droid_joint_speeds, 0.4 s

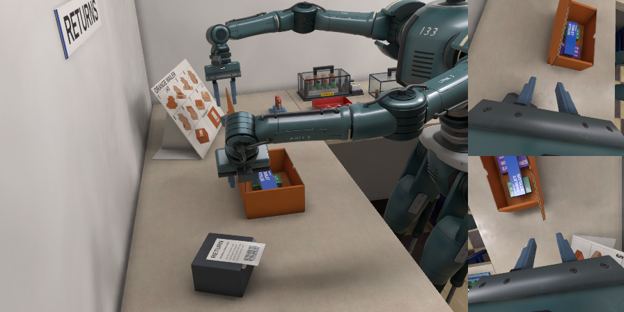R joints 100 30 -107 49 116 -85 -74, 611 -252 225, -3 21 -98, 100 2 -2, 40. L joints 82 30 -80 40 116 -85 -82, 619 214 185, -3 -57 -82, -100 1 3, 40. Torso joints 446. Base. Camera 699 1131 681, -6 -90 -43, -99 11 -8

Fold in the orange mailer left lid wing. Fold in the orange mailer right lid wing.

[-0.06, -0.16, 0.02, 0.05, -0.02, 0.11, 0.19, 0.63, -0.05, 0.03, -0.09, 0.50, -0.01, 0.34, 0.32, 0.64, 0.001, 0.000, 0.000, 0.000]
